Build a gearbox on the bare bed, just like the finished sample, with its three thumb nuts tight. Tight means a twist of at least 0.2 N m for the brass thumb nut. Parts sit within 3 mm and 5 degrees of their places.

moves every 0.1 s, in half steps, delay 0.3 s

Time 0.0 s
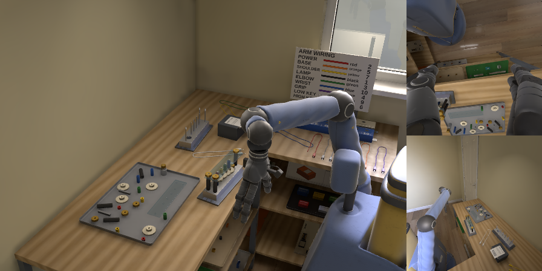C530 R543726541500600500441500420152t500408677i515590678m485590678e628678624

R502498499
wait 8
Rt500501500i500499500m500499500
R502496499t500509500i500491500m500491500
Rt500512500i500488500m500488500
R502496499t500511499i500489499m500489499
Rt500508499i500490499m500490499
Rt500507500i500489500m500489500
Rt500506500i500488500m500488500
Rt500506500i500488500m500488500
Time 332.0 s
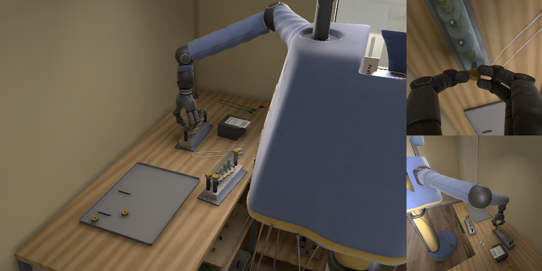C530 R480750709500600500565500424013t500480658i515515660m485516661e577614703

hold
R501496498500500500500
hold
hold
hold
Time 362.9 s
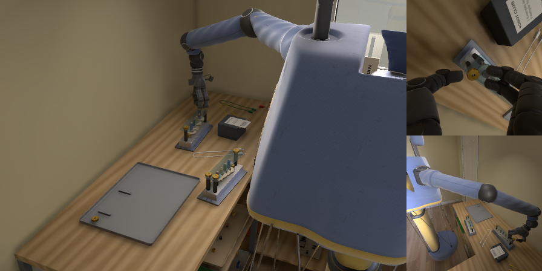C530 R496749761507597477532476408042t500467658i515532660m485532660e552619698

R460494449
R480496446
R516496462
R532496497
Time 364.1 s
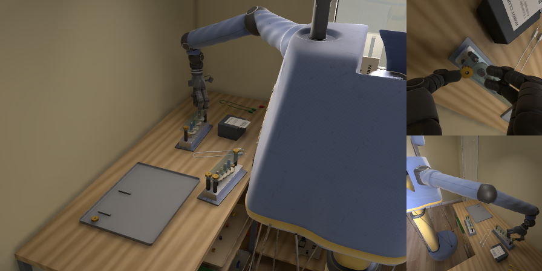C530 R499749757508597477532476408046t500463659i515532660m485532660e561617701

R507496523t500505499e451514489
R466496533t500501500
R433498520t500499500
R426498482t500498500
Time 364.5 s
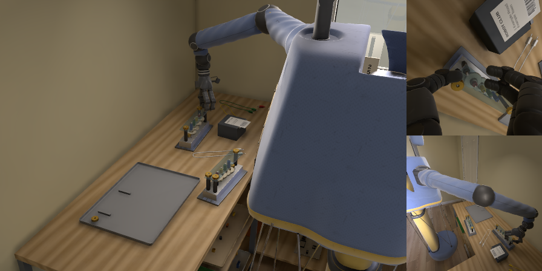C530 R505748756507597477532476408042t500468658i515532660m485532660e564616701

R446496451
R488494445
R522492460
R532494497
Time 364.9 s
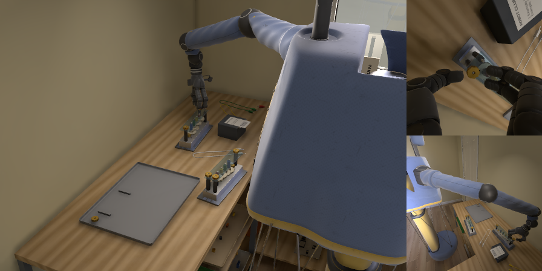C530 R493749759508597476531475408042t500467658i515532660m485532660e551620698

R524498524
R523500529
R533500519
R544500508t500500501
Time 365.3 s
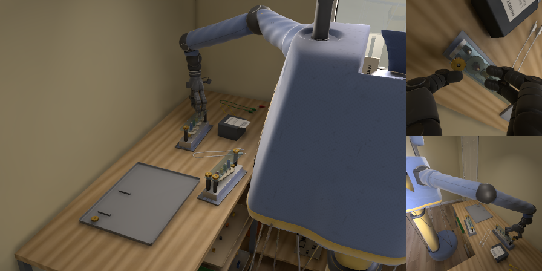C530 R494748752507597477532476408043t500466658i515532660m485532660e559617700

R547500497
R538496480t500504500
R532494474t500505500
R522496496t500506499
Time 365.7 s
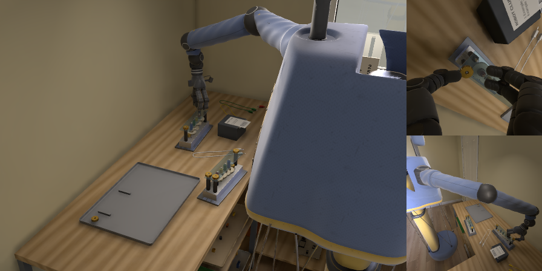C530 R498749757508597477532476409046t500463659i515532660m485532660e559618700

R507496523t500505499
R468498532t500501499
R433498520t500499500
R426496482t500498500
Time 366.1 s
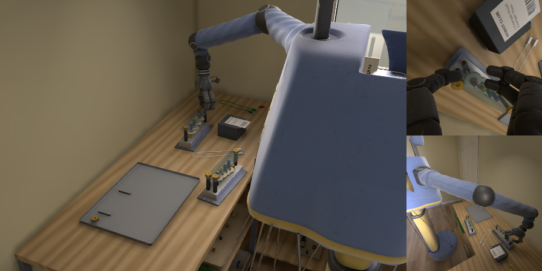C530 R505748756507597477532476408043t500467659i515532660m485532660e567617702

R446496451e466502491
R488494445
R522494460
R532494497
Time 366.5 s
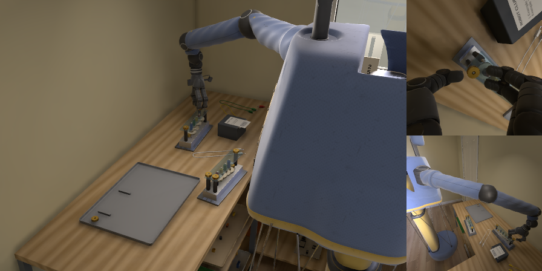C530 R493749759508597476532475408042t500467659i515532660m485532660e551620698

R524496524
R523500529
R533500519
R544500508
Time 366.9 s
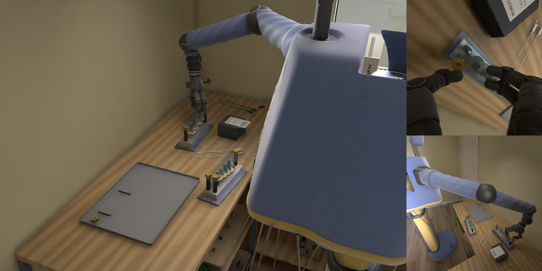C530 R494748753507597477532476408043t500467659i515532660m485532660e557618700

R547500497
R540496480t500504500
R534494473t500505499
R524496495t500506499
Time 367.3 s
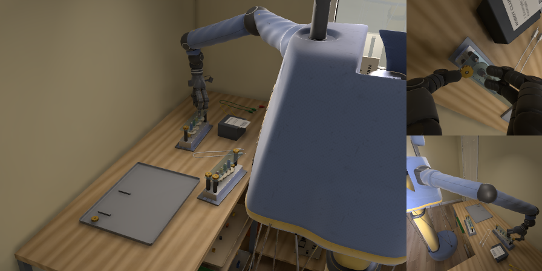C530 R497749757508597477532476409046t500463659i515532660m485532660e559618700

R507496523t500505499
R469498530t500501500
R439498520t500499500
R448498507t500498500
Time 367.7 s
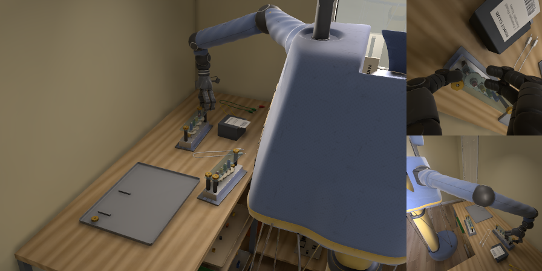C530 R505748756507597477532476408042t500467659i515532660m485532660e565617701

hold
hold
hold
hold
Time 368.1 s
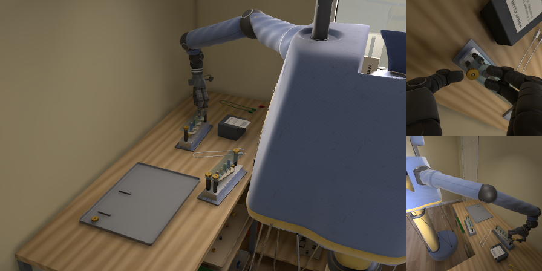C530 R496749761508597477531475408042t500467659i515532660m485532660e551621698

hold
hold
hold
R503490495t500506500i500492500m500491500
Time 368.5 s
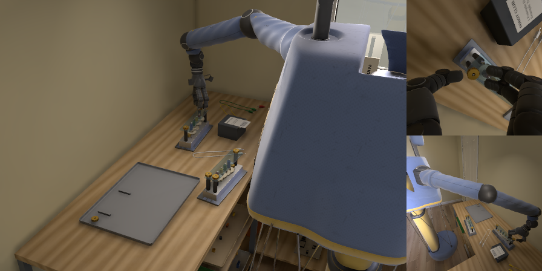C530 R496749761507597477532476408043t500467659i515532660m485532660e552620698

R503486495502502499500i500490500m500490500
R503488495511508503500i500495500m500495500
R505494494523512506500t500503500i500495500m500496500
R507494494528516509500t500502500
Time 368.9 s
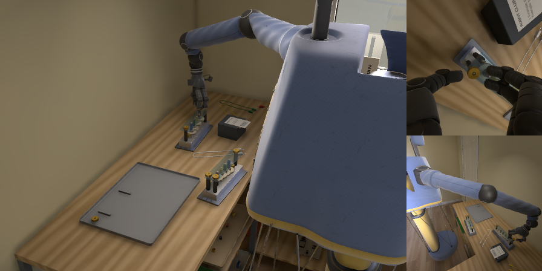C530 R495748761508597477532476408036t500469659i515529660m485528660e552620699

R502492493528518509500t500503500
R500498494523514508500t500504500
R497510497t500501499i500498499m500498499
R499514498505502503500t500502500i500499500m500499500
